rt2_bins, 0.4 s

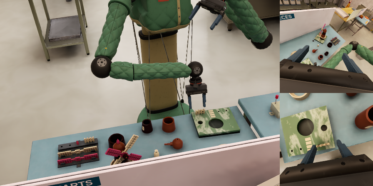R 676 -38 85, 38 -7 -92, -18 -98 0, 67. L 682 -35 597, 35 -74 -57, -85 -50 13, 110. Base. Camera 1935 -626 1269, -77 16 -61, 27 96 -8

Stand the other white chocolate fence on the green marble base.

0 121 58 146 127 122 131 100 128 127 128 128 128 128 0 128 128 128
